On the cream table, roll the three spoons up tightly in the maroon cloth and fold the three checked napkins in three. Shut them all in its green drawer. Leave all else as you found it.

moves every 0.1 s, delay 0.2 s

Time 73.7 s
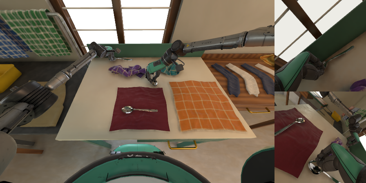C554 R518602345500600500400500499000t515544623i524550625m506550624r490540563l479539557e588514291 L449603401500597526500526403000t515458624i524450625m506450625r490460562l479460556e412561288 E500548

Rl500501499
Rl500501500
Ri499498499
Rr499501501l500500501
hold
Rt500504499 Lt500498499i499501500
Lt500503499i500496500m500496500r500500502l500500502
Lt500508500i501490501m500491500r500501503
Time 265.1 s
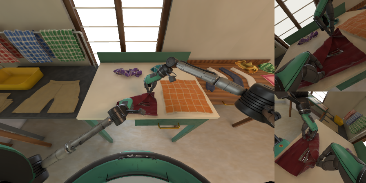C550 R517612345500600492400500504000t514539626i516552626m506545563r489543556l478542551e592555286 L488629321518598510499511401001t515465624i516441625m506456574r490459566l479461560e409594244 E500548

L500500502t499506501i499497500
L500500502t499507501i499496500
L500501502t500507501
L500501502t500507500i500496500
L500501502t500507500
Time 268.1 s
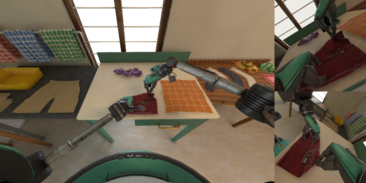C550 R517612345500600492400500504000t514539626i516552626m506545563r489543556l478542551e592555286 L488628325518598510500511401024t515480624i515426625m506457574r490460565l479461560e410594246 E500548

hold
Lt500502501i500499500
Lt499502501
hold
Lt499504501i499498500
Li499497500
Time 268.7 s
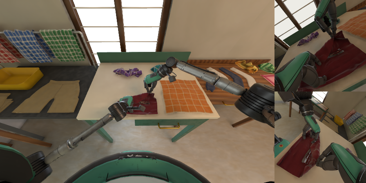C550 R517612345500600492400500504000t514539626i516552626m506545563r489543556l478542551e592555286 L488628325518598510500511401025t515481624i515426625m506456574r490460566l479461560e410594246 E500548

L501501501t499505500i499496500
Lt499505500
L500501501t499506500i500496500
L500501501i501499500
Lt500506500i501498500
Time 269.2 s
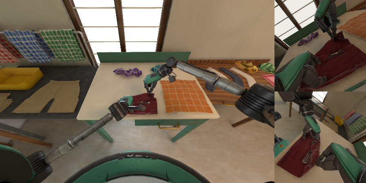C550 R517612345500600492400500504000t514539626i516552626m506545563r489543556l478542551e592555286 L488628325518598510500511401028t515483625i514423625m506456574r490460566l479461560e410594246 E500548

L500501501t500506500i501500500
L500501501t500506500i500499500
L500501501
L500501501t500506500i500497500
L500501501
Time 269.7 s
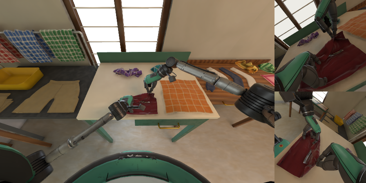C550 R517612345500600492400500504000t514539626i516552626m506545563r489543556l478542551e592555286 L488628326518598510500510401033t515487625i515421625m506456574r490460566l479461560e410594247 E500548

L500501501i499497500
hold
Li499498500
Lt499502499
L500500500t499501500i500501500
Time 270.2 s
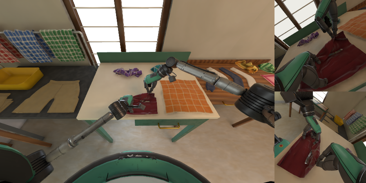C550 R517612345500600492400500504000t514539626i516552626m506545563r489543556l478542551e592555286 L488628327518598510499510401037t515489625i515419625m506456574r490460566l479461560e411594247 E500548

Lt500494500i501506500m500500499r500500499l500500499
L500501500t500488499i501512499m500500497r500500497l500500497
Lt500487499i501512499l501500497
Lm500500497r500500497
Lm500500497r500500497l501499497
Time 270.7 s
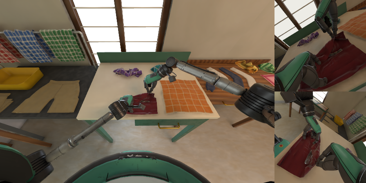C550 R517612345500600492400500504000t514539626i516552626m506545563r489543556l478542551e592555286 L488628327518598510500510401032t515487624i515422625m506456574r491460565l479461559e410594247 E500548

L500499500m500500497
Lm500500497r499499498l500499498
Lt500500501i500499501m500500499
Lt500501501m500500501r499499501l500500501
Lm500500502r500500502l500500502
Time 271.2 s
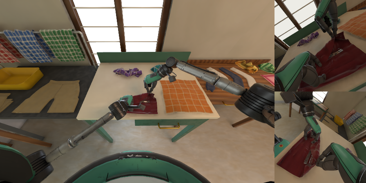C550 R517612345500600492400500504000t514539626i516552626m506545563r489543556l478542551e592555286 L488628326518598510500511401016t515476623i516432624m506456568r490460560l479460554e411594247 E500548

Lt500499500i499501500m500500502
L500499498499500500500t500499500m500500502r500500502l500500502
L501496496497500500500t500501500i499499500m500500502r500500502
L501494494496500501500t499500500i500499500m500501503r500500502l500501503
L501493495496500501500t499500500m500500502r500500502
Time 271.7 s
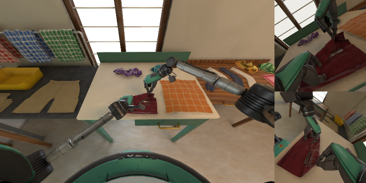C550 R517612345500600492400500504000t514539626i517552626m506545563r489543556l478542551e592555286 L488628326518598509500510400016t515476624i515432625m506457570r490459563l479460557e410594247 E500548

L499493496496502500500t500499500m500500502r500500502
L499492498496504500500m500499502
L498491499497507501500
L497491500497511501500
L496491500497515501500
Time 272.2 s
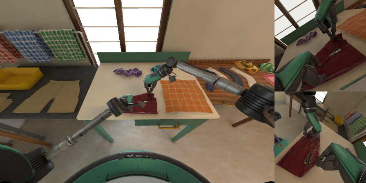C550 R517612345500600492400500504000t514539626i517552626m506545563r489543556l478542551e592555286 L488625324517599502496503400017t515475624i515430625m507457574r490459565l478461559e410593248 E500548

L496490500498517501500
L496491500500519502500
L496492500501519502500
L496494501501519501500
L496496501501517501500
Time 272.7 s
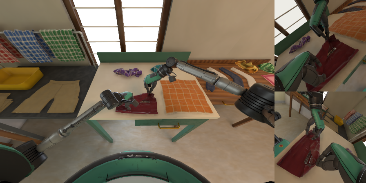C550 R517612345500600492400500504000t514539626i517552626m506545563r489543556l478542551e592555286 L486621323514599495472500404017t515475624i515430625m507456574r490459565l478461559e404589253 E500548

L496497501502516501500
L496498500503516502500
L496498500503517502500
L496498500503517502500
L496498501503516502500
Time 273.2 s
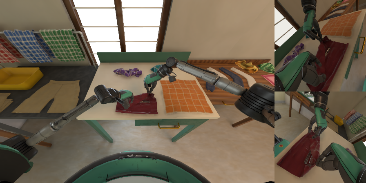C550 R517612345500600492400500504000t514539626i517552626m506545563r489543556l478542551e592555286 L484618324509599495442501419017t515475624i515430625m507456574r490459565l478461559e398583256 E500548

L497498500504516503500
L496498500504516503500
L496499500504515503500
L496499500504515503500
L497499500504515503500
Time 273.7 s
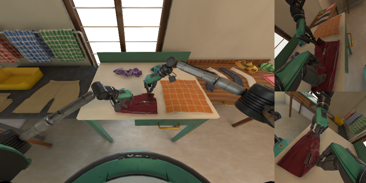C550 R517612345500600492400500504000t514539626i517552626m506545563r489543556l478542551e592555286 L482618324504600500421503439017t515475624i515430625m507456574r490459565l478461559e394578259 E500548

L497498500504514503500
L496499500504513503500
L496500500505513503500
L497500500505512503500
L498499500504511502500
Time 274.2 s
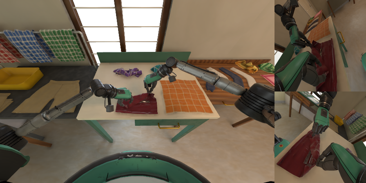C550 R517612345500600492400500504000t514539626i517552626m506545563r489543556l478542551e592555286 L480617325499600507408502461017t515475624i515430625m507456574r490459565l478461559e392575262 E500548

L497499500504510502500
L497500500504510502500
L497500499504509502500
L498500499502506501500
L499500500501503501500
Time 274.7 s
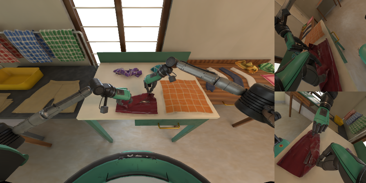C550 R517612345500600492400500504000t514539626i517552626m506545563r489543556l478542551e592555286 L478617325497599515402500479017t515475624i515430625m507456574r490459565l478461559e391573263 E500548

L500500500
hold
hold
L500503499500498500500t500498500i500502500
L500508499499496499500t501494499i501506499m500500498r500500499l501500499
L501512498499494499500t500498500i500502500m499500500r500501501l501500500
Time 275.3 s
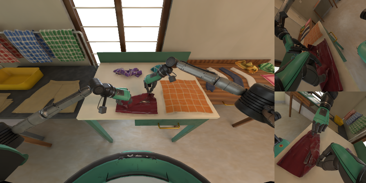C550 R517612345500600492400500504000t514539626i517552626m506545563r489543556l478542551e592555286 L478617325497599517401499483017t515475624i515430625m507456574r490459565l478461559e391572263 E500548

L501513498499493499500t500494499i500506499m500500499r500500499l500500499
L501514498499493500500t500501500i499500500m500500501r500500501l500500501
L501514498499493500500t500495499i500506499m500500499r500500499l500500499
L501512499499493499500t500503501i500498501m500500501r500500501l500500501
L501510499499495499500
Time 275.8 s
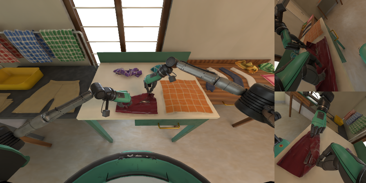C550 R517612345500600492400500504000t514539626i517552626m506545563r489543556l478542551e592555286 L478623324496599515404500474009t515470623i515436625m506456573r490460565l479461559e391574261 E500548

L500506499499497500500
hold
hold
hold
Lt500494500i500506500
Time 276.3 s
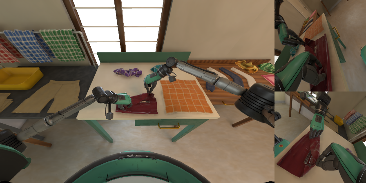C550 R517612345500600492400500504000t514539626i517552626m506545563r489543556l478542551e592555286 L478627324495599513406500466012t515473624i516434626m506456574r490460566l478461560e392576259 E500548

hold
Li500506500
Lt500495500i501506500
Lt500496500i501506500
Lt500496500i501506500
Lt500495500i501506499
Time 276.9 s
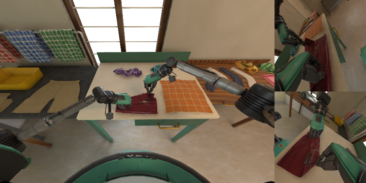C550 R517612345500600492400500504000t514539626i517552626m506545563r489543556l478542551e592555286 L478627324495599513406500466003t515466624i516441626m506456574r490460566l478461560e392576259 E500548

Lt500495500i501506499
Lt500495500i501505499
Lt499494500i500505499
Lt499492499i500506498
Lt500494499i500503499
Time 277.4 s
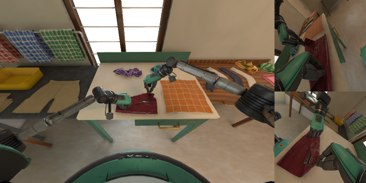C550 R517612345500600492400500504000t514539626i517552626m506545563r489543556l478542551e592555286 L478627324495599513406500466000t515461625i517447626m506456574r490460566l478461560e392576259 E500548

Lt501492497i502508498r500500499l501500499
Lt501488496i502513496m500500497r500500497l501500497
Lt501486494i502516494
Lm500500497r500500497l501500497
Lm500500497r500500497l501500497
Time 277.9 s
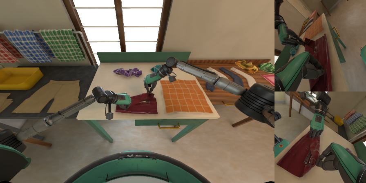C550 R517612345500600492400500504000t514539626i517552626m506545563r489543556l478542551e592555286 L478627324495599513406500466000t515460626i517448626m506456572r490460564l479461558e392576259 E500548

Lm500500497
Lm500500497r500500497l500500498
Lm500500497r500500497l500500498
Lm500500497l500500498
Lm500500497r500499498l500499498
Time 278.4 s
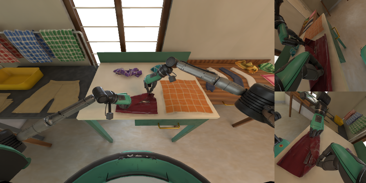C550 R517612345500600492400500504000t514539626i517552626m506545563r489543556l478542551e592555286 L478627324495599513406500466000t514459625i517449625m506456568r490460560l479461554e392576259 E500548

Lm500500497
L500498500m500499498r499499498
L499494500m500499498r499499499l500499499
L498490501501501500500
L498489502501502500500r500498499l500499499
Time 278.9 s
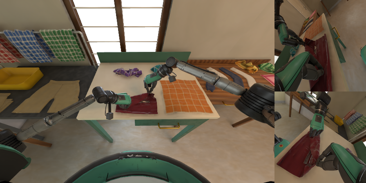C550 R517612345500600492400500504000t514539626i517552626m506545563r489543556l478542551e592555286 L478627324495599513406500466000t513459625i517449625m506456564r490459557l479460552e392576259 E500548

L497490503500503500500
L496491504500504500500
L494492506500505500500
L492493509500506500500
L491494511500507500500
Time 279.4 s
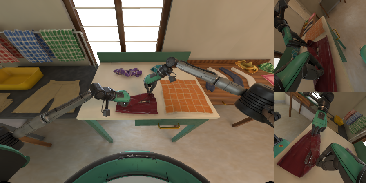C550 R517612345500600492400500504000t514539626i517552626m506545563r489543556l478542551e592555286 L477622325496599514404500471000t513459625i517449625m506455563r490457556l478459551e391574260 E500548

L491495512500508500500
L492497513500508500500
L493499512500507500500
L494501511501506500500
L494503510502506500500
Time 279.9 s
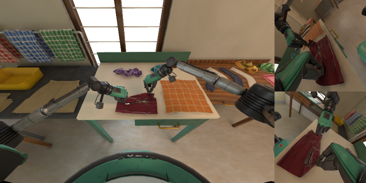C550 R517612345500600492400500504000t514539626i517552626m506545563r489543556l478542551e592555286 L473620331498599514401500483000t513459625i517449625m506455563r490457556l478459551e391572263 E500548

L495504509502505500500
L496505508502504500500
L498504505502503500500
hold
hold
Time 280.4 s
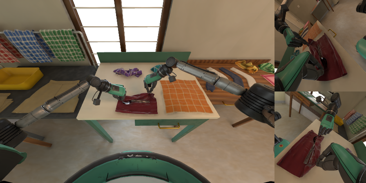C550 R517612345500600492400500504000t514539626i517552626m506545563r489543556l478542551e592555286 L470621335499599517400501492000t513459625i517449625m506455563r490457556l478459551e392572266 E500548

hold
hold
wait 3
L499500504499501501500
L498501506i502512495
L499499505499500501500t502492497i501507497m500500503r500501502l500501501
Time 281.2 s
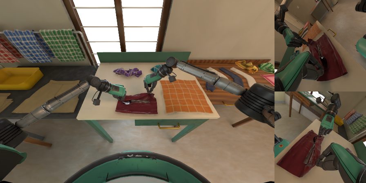C550 R517612345500600492400500504000t514539626i517552626m506545563r489543556l478542551e592555286 L470622336499598518400501493000t513459625i517449625m506455563r490457556l478459551e392572266 E500548

L500497501499498500500t502496499i500502499m500501506r500501504l501501503
L501491497498494500500t502506500i499493500m500501510r500503507l501502507
L501487494497490500500t502513500i499487500m500501508r500502507l500501505
L502489493497488499500t501514500i498486499m500500506r500501505
L503495492497488498500t500502500i499498500r500500502l500500502
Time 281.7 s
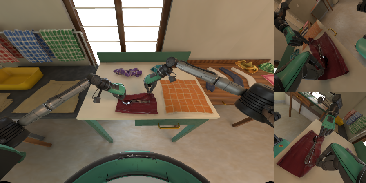C550 R517612345500600492400500504000t514539626i517552626m506545563r489543556l478542551e592555286 L470621337498599516400500492000t514459624i516448626m507456567r490458559l478460553e393571267 E500548

L505499492497487497500t500501500i500498500r500500502
L505500492497486497500i500501500l501500502
L506500491496485497500i500499500
L507500490496484497500t499500500
L508499490496483497500t500499500
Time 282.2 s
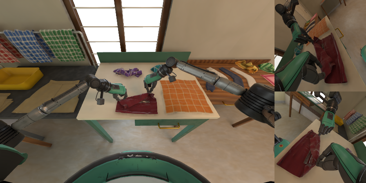C550 R517612345500600492400500504000t514539626i517552626m506545563r489543556l478542551e592555286 L472618333499600510405502468007t515469624i515437625m507456575r490460566l479461559e391571264 E500548

L509500490496483496500e498503493
L510500490497482496500t501495499i501505499m500500499r500500499
L510500490497481497500t500499500i500502500r500499500
L510500490497481497500t500497499i500503499
L509500492497481497500t500500501i500500501
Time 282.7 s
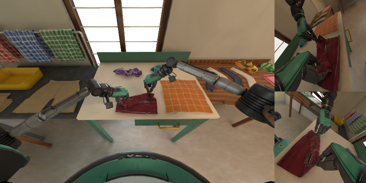C550 R517612345500600492400500504000t514539626i517552626m506545563r489543556l478542551e592555286 L476618328503600503419504442006t515468624i516438625m507456575r490460566l479461559e390573260 E500548

L508500493498481497500t500498500i500502500
L508500494498482497500t500500501i500500501m500500501r500501500
L507500495499482497500
L506500496500483498500
L506501496500483498500
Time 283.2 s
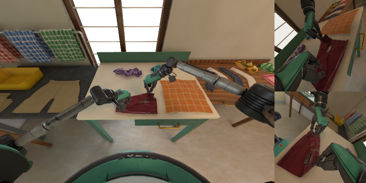C550 R517612345500600492400500504000t514539626i517552626m506545563r489543556l478542551e592555286 L480618324507600500442505418002t515466624i516441625m507456574r490459566l479461559e393579255 E500548

L505503497500484498500i500501500
L505504498501485497500
L504505498501486497500t500499500
L504505497501487497500
L503505497501487497500
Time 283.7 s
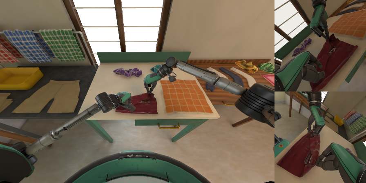C550 R517612345500600492400500504000t514539626i517552626m506545563r489543556l478542551e592555286 L483619322512599503469507405003t515466625i516441626m507456575r490460566l479461559e399586251 E500548

L503506498501488497500
L503506499501489497500
L502505499501490498500
L502504499501491498500
hold
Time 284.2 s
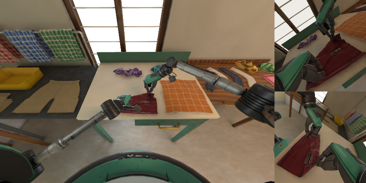C550 R517612345500600492400500504000t514539626i517552626m506545563r489543556l478542551e592555286 L485622322516598508491510401002t515465625i516441626m507456575r490460566l479461559e405591246 E500548

hold
hold
L496498500499499501500t500499500i500501500
L492496499498499502500t500498500i500502500
L488495500498500502500
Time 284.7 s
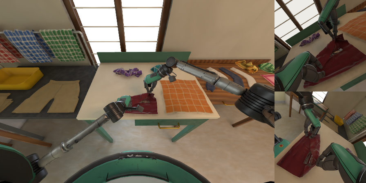C550 R517612345500600492400500504000t514539626i517552626m506545563r489543556l478542551e592555286 L486623322517598510499510401001t515465625i516441626m507456575r490460566l479461559e407593244 E500548

L486495500498500502500
L485496500499499502500
L484497501499499503500e489493502
L483498501499500503500
L482499502499500503500
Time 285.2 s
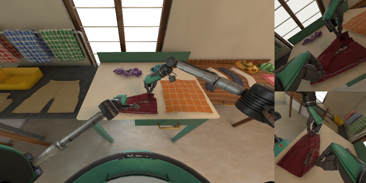C550 R517612345500600492400500504000t514539626i517552626m506545563r489543556l478542551e592555286 L480621321514599508500508400000t515463625i516443626m507456575r490460566l479461559e404591244 E500548

L479501502501500503500
L477503503502500503500
L479505503502500502500
L484507503502499502500
L492512503
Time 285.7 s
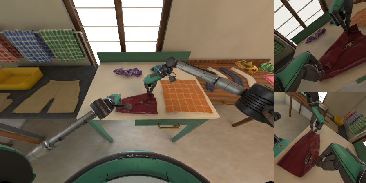C550 R517612345500600492400500504000t514539626i517552626m506545563r489543556l478542551e592555286 L469621323508599508499508400000t515463625i516443626m507456575r490460566l479461559e397587243 E500548

L499516503501500501500
L504514502
L507507501
L510502500
L514501498
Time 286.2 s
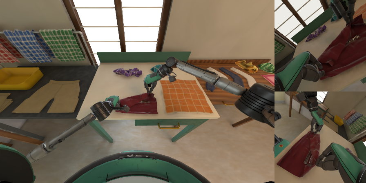C550 R517612345500600492400500504000t514539626i517552626m506545563r489543556l478542551e592555286 L466627324507599510500510401000t515463625i516443626m507456575r490460566l479461559e396586241 E500548

L515500498
L515500498
L509499499
L504500499
hold
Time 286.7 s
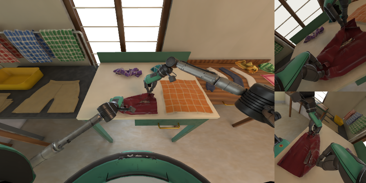C550 R517612345500600492400500504000t514539626i517552626m506545563r489543556l478542551e592555286 L472628324507599510500510401000t515463625i516443626m507456575r490460566l479461559e401590242 E500548

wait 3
L500500500
L500501500
hold
L500501500
L500501500
L500501500
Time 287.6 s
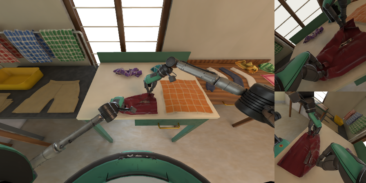C550 R517612345500600492400500504000t514539626i517552626m506545563r489543556l478542551e592555286 L473628323507599510500510401000t515463625i516443626m507456575r490460566l479461559e402590242 E500548

L500501500
L500502500t500501500i500499500
L500502501t500502499
L500501502
Lt500504500i500498500
L500500503t500504500
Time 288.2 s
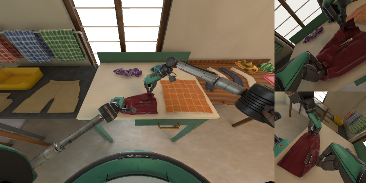C550 R517612345500600492400500504000t514539626i517552626m506545563r489543556l478542551e592555286 L474629324507599510500510401000t515463624i516442626m507456575r490460566l479461559e402590242 E500548

Lt500506500i500497499
L500501502
L500501502t500506501i499496500
L500501502t500507501i499495501
L500501502t500507501
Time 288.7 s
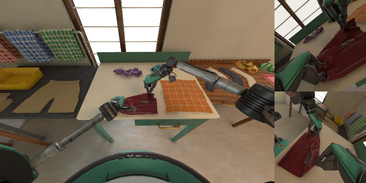C550 R517612345500600492400500504000t514539626i517552626m506545563r489543556l478542551e592555286 L474629325507599510500510401006t515469623i516439625m507456575r490460566l479461559e403590243 E500548

L500501502t500507501i500496500
L500501502t500508501
L500501502
L500501502t500508500i499497500
L499501502t501508500i500496500
